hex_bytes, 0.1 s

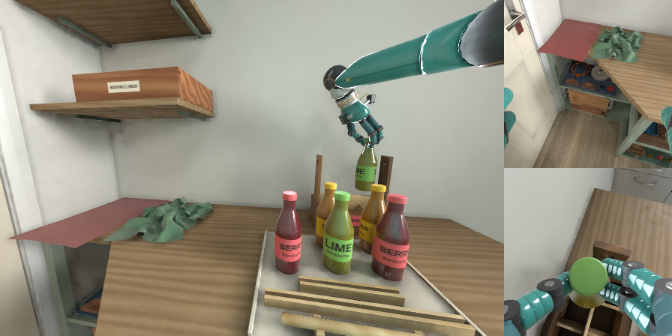R 390 6 571, 58 81 11, 18 0 -98, 19, tips 0 -18 145, 12 19 147, -12 16 146. L -423 -74 -36, -9 56 82, 100 3 9, 126, tips 0 75 145, 12 -74 147, -12 -74 147. Base. Head -39 9. Camera 300, 0 16 99, 100 0 0

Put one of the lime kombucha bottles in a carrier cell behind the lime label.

8357CD83D7D4804837F75800800800800800800800800800800800800800800800000800800800800800800800800800800800800800800
